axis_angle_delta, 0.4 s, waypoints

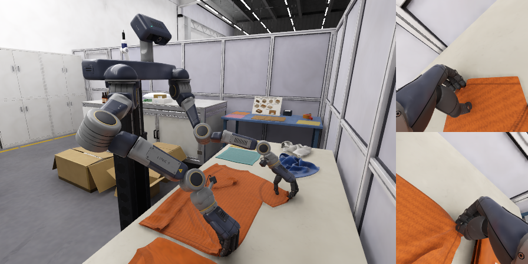R 558 -300 833, 0 0 -100, 100 0 0, 0, tips 16 41 124, 21 53 126, 4 48 126, -13 47 122, -27 49 110. L 685 145 816, 2 0 -100, -100 7 -2, 40, tips 15 -17 125, 21 -72 125, 4 -73 125, -12 -74 122, -27 -76 109. Base. Camera 726 -829 1346, -44 86 -25, 89 46 1

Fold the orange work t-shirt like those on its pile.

right position: 0.0 0.0 0.0; thumb: 0.5 3.6 -2.1; index: -0.2 -2.5 -1.2; middle: 0.1 -1.1 -0.6; little: 0.0 0.0 0.0
left position: -0.6 0.0 -0.5; rotation: -0.44 -0.42 0.80 0.1; gripper: 2.7; thumb: 0.0 -0.7 0.0; index: 0.0 0.6 0.0; middle: 0.0 0.7 0.0; ring: 0.0 0.8 0.0; little: 0.0 0.8 0.0
base: 0.0 0.0 0.0
